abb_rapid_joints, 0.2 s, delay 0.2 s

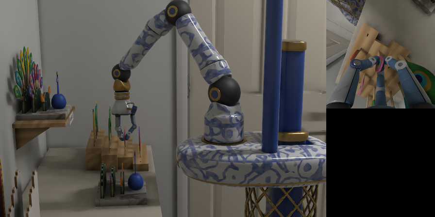R joints 49 31 18 111 -6 43 -28, 414 -218 905, -1 10 -99, 100 0 -1, 0, tips 0 -11 146, 5 4 147, -6 4 146. Torso joints 551. Base. Camera 385 1615 1394, -7 -98 -20, -100 7 -1
MoveAbsJ [48.6,31.3,17.6,111.1,-6.4,42.7,-28.3], vmax, fine, tool0;
g_MoveTo 0.2;
Set_thumb [0.0,-10.7,146.4];
Set_index [5.2,3.6,146.6];
Set_middle [-6.3,3.7,146.2];
Set_torso [551.5];
Set_base [0.0,0.0,0.0];

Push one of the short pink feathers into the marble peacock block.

MoveAbsJ [37.9,21.6,15.8,118.5,-11.2,40.9,-15.0], vmax, fine, tool0;
g_MoveTo 44.9;
Set_thumb [0.0,21.8,122.5];
Set_index [-30.1,-17.5,107.8];
Set_middle [30.1,-17.2,107.2];
